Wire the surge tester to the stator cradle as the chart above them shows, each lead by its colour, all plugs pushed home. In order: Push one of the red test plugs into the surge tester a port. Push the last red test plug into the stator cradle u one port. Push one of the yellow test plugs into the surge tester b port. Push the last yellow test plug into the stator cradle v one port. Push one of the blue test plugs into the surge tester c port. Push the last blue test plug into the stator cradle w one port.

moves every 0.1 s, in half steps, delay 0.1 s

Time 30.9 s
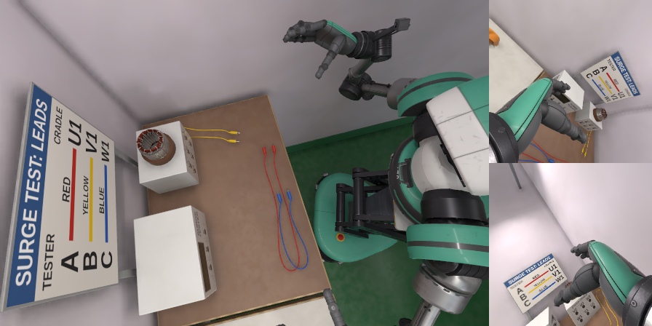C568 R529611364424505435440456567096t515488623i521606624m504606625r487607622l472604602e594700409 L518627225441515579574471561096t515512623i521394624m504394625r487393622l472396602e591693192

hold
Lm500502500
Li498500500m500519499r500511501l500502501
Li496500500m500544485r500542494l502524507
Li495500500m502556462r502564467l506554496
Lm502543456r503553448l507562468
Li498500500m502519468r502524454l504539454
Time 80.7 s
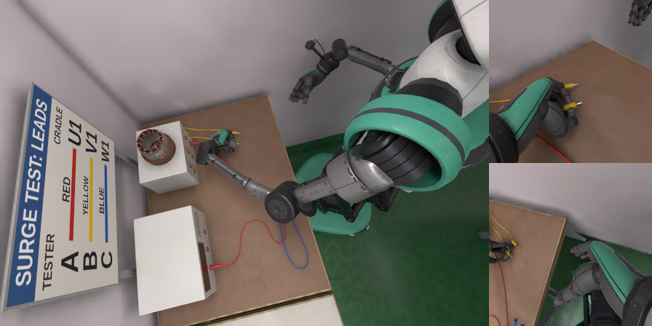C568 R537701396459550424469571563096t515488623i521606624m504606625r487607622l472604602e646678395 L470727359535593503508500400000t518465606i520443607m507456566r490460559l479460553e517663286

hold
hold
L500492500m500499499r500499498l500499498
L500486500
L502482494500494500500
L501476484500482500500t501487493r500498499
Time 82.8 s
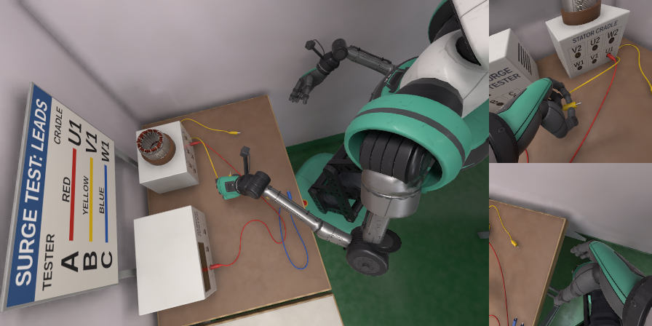C568 R538701396459550424469571563096t515488623i521606624m504606625r487607622l472604602e646678395 L471707310496593537596493528001t518465606i520443607m507455563r490457555l478458550e570668257

L504510418500432496500e546518542
L506516414500432496500e527504515
L506518412502432496500e510494492
L504518410502432496500e504500500
L504518410502432496500e494502502
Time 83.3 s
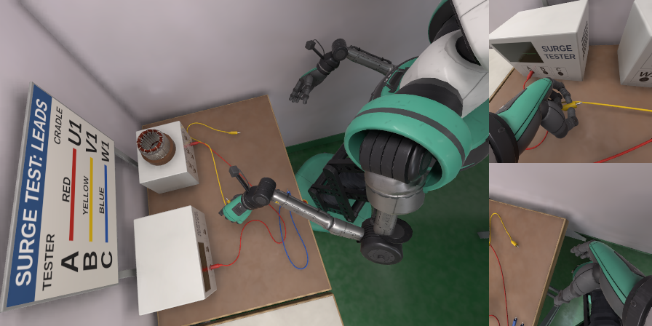C568 R538701396459550424469571563096t515488623i521606624m504606625r487607622l472604602e646678395 L472710287477593529560490579001t518465606i520443607m507455563r490457555l478458550e577669261

L504518412502432496500e488506509
L502518412502432496500e481512515
L498520418502432496500e471520527
L490522424502434496500e458524536
L477522445502442496500i501514491e442524539
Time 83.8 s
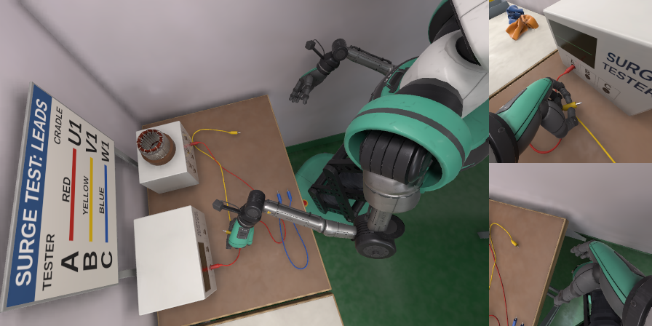C568 R538701396459550424469571563096t515488623i521606624m504606625r487607622l472604602e646678395 L471714263465593513502487599001t518465606i520443607m507455563r490457555l478458550e572673266

L466522468502452496500
L465520484500464498500
L472514491500476500500
L484508497500488500500
hold
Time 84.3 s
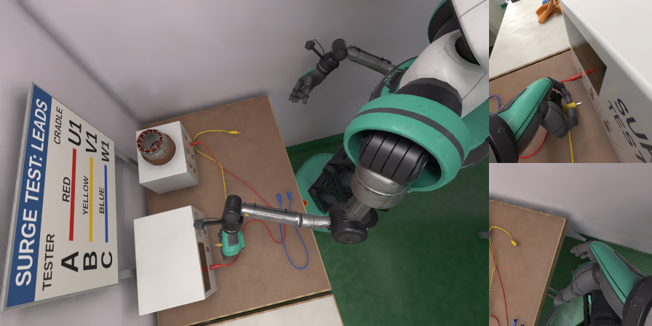C568 R537701396459550424469571563096t515488623i521606624m504606625r487607622l472604602e646678395 L463719258464593503473486595001t518465606i520444607m507455563r490457555l478458550e559676273

hold
hold
hold
L496500500500494498500
L494498496502486496500
L492498496502484494500
